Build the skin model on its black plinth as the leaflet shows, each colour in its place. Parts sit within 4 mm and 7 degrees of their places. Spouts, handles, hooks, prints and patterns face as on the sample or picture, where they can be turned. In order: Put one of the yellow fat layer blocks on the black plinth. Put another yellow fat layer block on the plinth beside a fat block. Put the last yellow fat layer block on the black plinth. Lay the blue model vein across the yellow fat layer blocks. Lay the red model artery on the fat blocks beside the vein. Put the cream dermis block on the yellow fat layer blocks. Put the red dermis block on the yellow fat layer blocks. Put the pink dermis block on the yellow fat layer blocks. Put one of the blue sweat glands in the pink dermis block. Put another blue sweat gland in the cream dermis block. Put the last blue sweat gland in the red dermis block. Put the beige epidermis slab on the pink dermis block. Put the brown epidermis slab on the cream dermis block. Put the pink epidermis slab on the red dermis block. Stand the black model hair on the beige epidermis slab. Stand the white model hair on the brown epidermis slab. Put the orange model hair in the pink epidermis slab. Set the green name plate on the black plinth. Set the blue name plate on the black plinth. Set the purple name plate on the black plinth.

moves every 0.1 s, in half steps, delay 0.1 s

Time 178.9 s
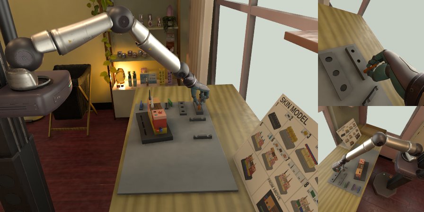C525 R546634542505600503586494551001t515539623i524557626m505552624r490540562l479539556e463524494

R491438490499496498500t500507498i498491497m501499500r500500497l500500498
R476426477500492500500l500500498
R462416465500486500500r500501497l500500498
R441412447500480500500l500501498
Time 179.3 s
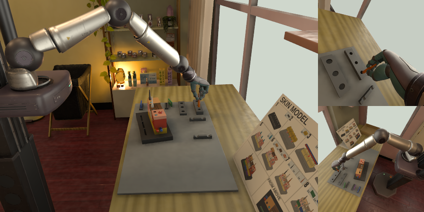C525 R545626541506600503585493553001t515538624i524557626m506551624r490540559l479540554e461518492

R425410433500472500500
R409412422500466500500t500510496i498490496r499501499l500501499
R402416418500464500500t500511496i498489496l500501499
R399430415500462500500t500512496r500501499e467432349
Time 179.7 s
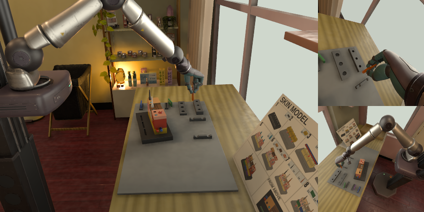C525 R534611530505600504576493565001t515538624i524557626m506551624r490541557l478541552e458498468

R399444415501462502500m500498499r500501499e466450354
R399466413501462502500m500497499r500502499e466470356
R399480413501462502500i497489496e467484360
R399490413501462502500e465496365
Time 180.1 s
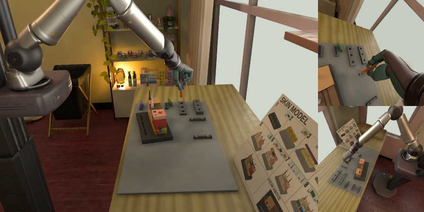C525 R518603517505600505561494579000t515539624i525556626m506552625r490543556l478542551e453492446

R399496413501462502500e460502372
R402498416502464501500e457506381
R407498421502466501500e454506394
R420500432500470500500
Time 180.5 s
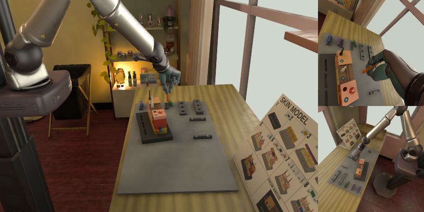C525 R505602505503600505547494588000t515539624i525556626m506552625r490543556l478542551e448492431

R436502446500476500500
R457510464500484500500
R474516478
R487518489501496502500
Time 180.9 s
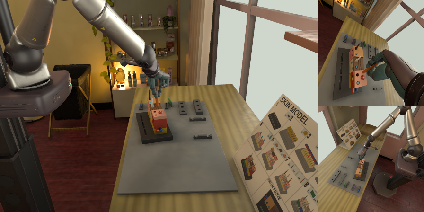C525 R493603495503600506533493594000t515539624i525556626m506552625r490543556l478542551e442493418

R493516496t502512495i496489495m500498499
R498512499
R498506499
hold
